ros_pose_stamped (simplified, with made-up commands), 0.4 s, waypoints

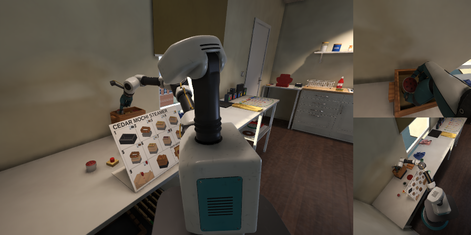R 510 -648 1079, 31 14 -94, 33 -94 -4, 27, tips 16 18 124, 16 74 125, 6 45 63, -10 43 56, -22 42 51. Base. Camera 103 360 1399, 3 -94 -34, -100 -4 1
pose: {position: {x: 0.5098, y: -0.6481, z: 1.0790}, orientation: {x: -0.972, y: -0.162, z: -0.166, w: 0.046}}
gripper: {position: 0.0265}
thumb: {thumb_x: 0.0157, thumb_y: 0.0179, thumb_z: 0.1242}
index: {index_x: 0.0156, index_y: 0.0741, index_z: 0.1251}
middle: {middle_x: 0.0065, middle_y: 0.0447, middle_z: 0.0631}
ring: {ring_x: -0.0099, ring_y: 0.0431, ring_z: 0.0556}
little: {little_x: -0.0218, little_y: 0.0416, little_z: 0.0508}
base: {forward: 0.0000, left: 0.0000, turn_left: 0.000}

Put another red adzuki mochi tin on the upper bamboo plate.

pose: {position: {x: 0.5098, y: -0.6481, z: 1.0670}, orientation: {x: -0.972, y: -0.162, z: -0.162, w: 0.042}}
gripper: {position: 0.0114}
thumb: {thumb_x: 0.0170, thumb_y: 0.0308, thumb_z: 0.1222}
index: {index_x: 0.0167, index_y: 0.0620, index_z: 0.1230}
middle: {middle_x: 0.0065, middle_y: 0.0448, middle_z: 0.0632}
ring: {ring_x: -0.0102, ring_y: 0.0426, ring_z: 0.0560}
little: {little_x: -0.0214, little_y: 0.0416, little_z: 0.0509}
